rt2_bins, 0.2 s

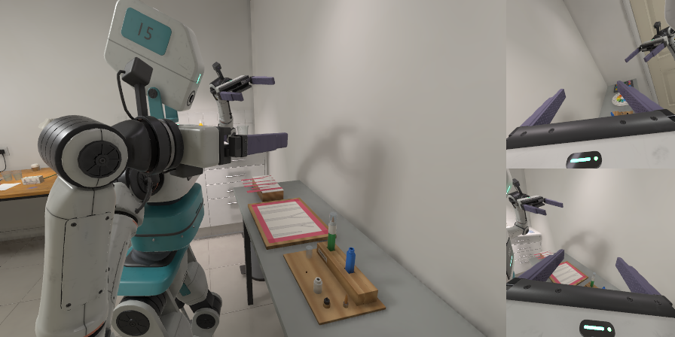R 327 -288 1298, 59 80 -11, 81 -59 1, 128. L 344 116 1391, 59 -80 -7, -77 -54 -35, 128. Base. Camera 343 -720 1374, -2 95 -30, 100 1 -4

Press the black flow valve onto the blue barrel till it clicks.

0 129 128 126 128 129 128 0 128 128 128 128 128 128 0 128 128 128
